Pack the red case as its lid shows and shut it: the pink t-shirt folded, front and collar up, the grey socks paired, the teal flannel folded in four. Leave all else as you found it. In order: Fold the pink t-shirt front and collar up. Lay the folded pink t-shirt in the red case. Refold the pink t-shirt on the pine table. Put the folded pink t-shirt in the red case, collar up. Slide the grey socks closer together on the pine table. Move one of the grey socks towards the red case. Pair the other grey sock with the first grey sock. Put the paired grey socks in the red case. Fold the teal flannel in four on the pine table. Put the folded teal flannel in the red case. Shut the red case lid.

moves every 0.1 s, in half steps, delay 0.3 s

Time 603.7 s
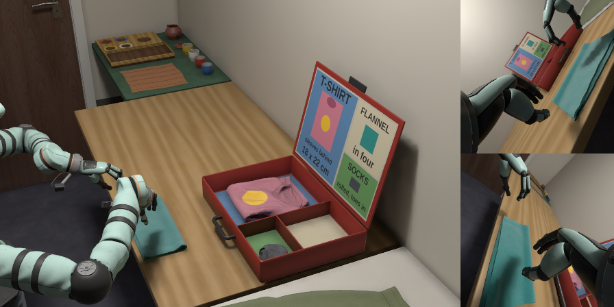C530 R438748594503599514511486598040t513513604i517566605m503566605e421717494 L406751633546586520412547500022t513478604i518443606m503443605e326739686

R497514536494476498500
R495520536492476498500
R495524534492476498500
R496524530494474498500
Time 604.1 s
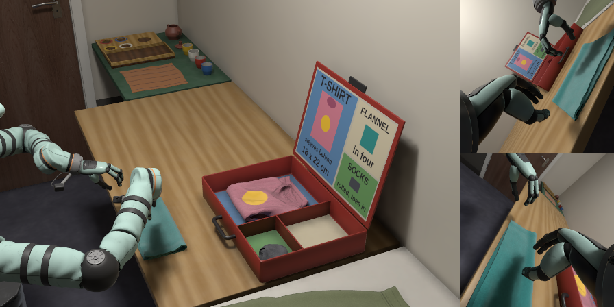C530 R438751601500600509491491599040t513513604i517566605m503566605e423719505 L406751633546586520412547500022t513478604i518443606m503443605e326739686

R495524526494474498500
R495524517495476497500
R497524512495478497500
R497524505496486499500
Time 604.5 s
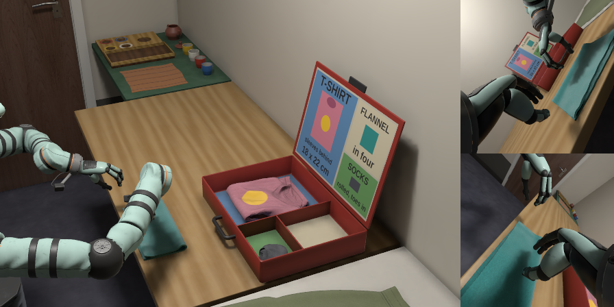C530 R437757608499600503472497596040t513513604i517566605m503566605e422722517 L406751633546586520412547500022t513478604i518443606m503443605e326739686

R498526499
R499526496
R499526498
R498526499
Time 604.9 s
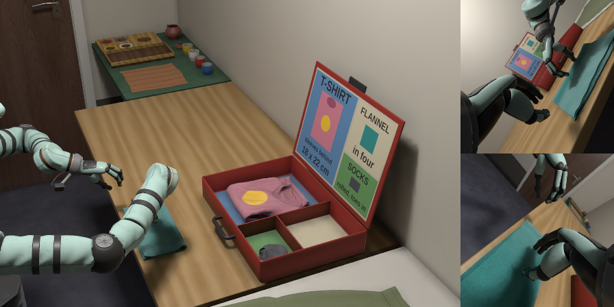C530 R437764610500600500461500592040t513513604i517566605m503566605e421725522 L406751633546586519412547500022t513478604i518443606m503443605e325739686

R498522499
R499516498
R499510498
hold
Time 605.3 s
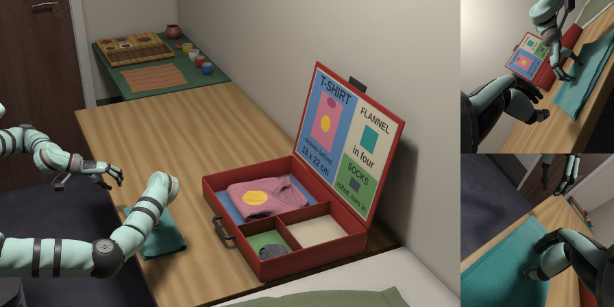C530 R437770610500600500461500592040t513513604i517566605m503566605e420729522 L406751633546586519412547500022t513478604i518443606m503443605e325739686

R499504498
hold
hold
R499504496t500503500i500497500m500498500
Rt500505500i500495500m500496500
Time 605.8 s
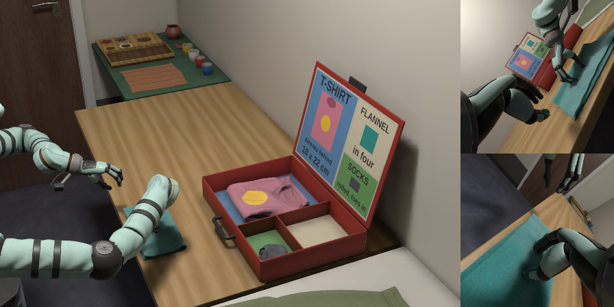C530 R437771610500600500461500592040t512513604i517565605m503565605e420729522 L406751633546586519412547500022t513478604i518443606m503443605e325739686

hold
Rt500505500i500496500m500496500
Ri500496500m500496500
Rt500504500i500496500
R499504496t500504500i500495500m500496500
Rt500505500m500496501
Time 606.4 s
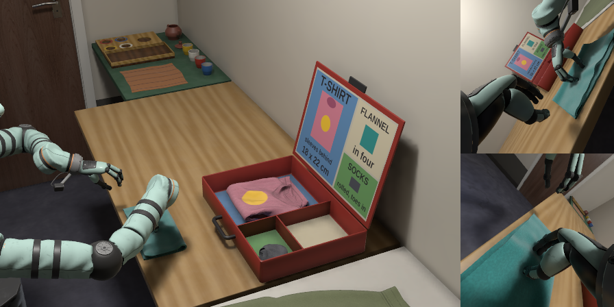C530 R437771610500600500461500592033t512516604i517561605m503561605e420729522 L406751633546586519412547500022t513478604i518443606m503443605e325739686

Ri500495500m500496501
Rt501505500i500495500m500496500
Rt501505500i500495500m500495500
Rt501505500i500495500m500495500
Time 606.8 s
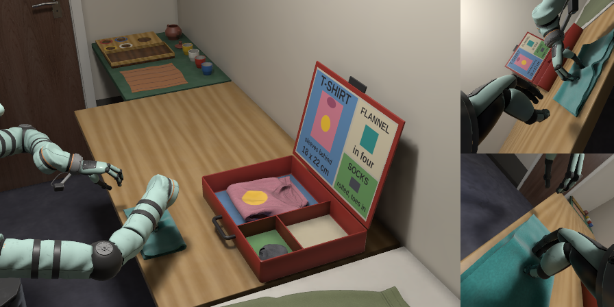C530 R437771610500600500461500592026t512519605i517557605m503557605e420729522 L406751633546586519412547500022t513478604i518443606m503443605e325739686

Rt500506500i500494500m500495500
Rt500506500i500494500m500495500
Rt500506500i500494500m500495500
Rt500507499i500493499m500495500
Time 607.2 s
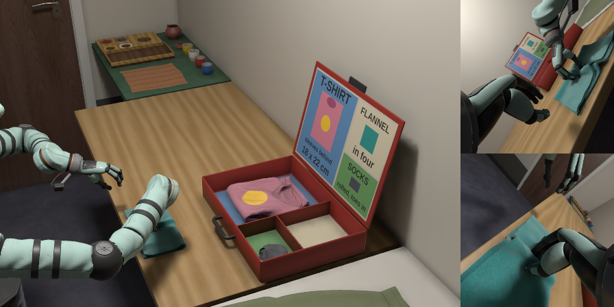C530 R437771610500600500461500592017t512522605i517552606m503552605e420729522 L406751633546586519412547500022t513478604i518443606m503443605e325739686

Rt500503499i500492499m500494500
Ri500494499m500494499
Rt500505499i500496499m500497499
Rt502520494i499488495m501495497
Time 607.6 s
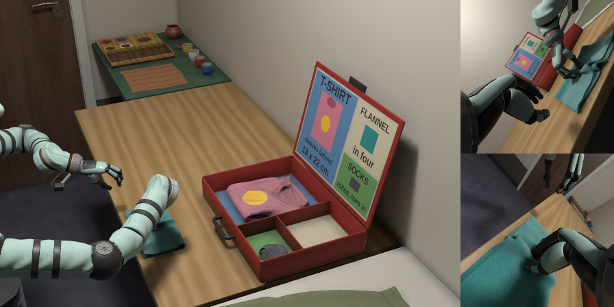C530 R437770610500600500461500592012t512523605i518548606m503548606e420729522 L406751633546586520412547500022t513478604i518443606m503443605e325739686

Rt504533486i498480489m501490494
Rt506542477i498474484m501487492
R499504498t505539478
Ri497476486
R498502499
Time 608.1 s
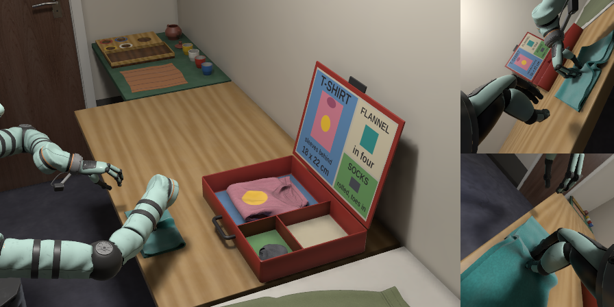C530 R437771610500600500462500592005t514527604i518543605m504545605e420729522 L406751633546586520412547501022t513478604i518443606m503443605e326739686

R499496498i497475485
R499488498m501487493
R498476499t505538478i497474485e503482503
R496466499
R497462497
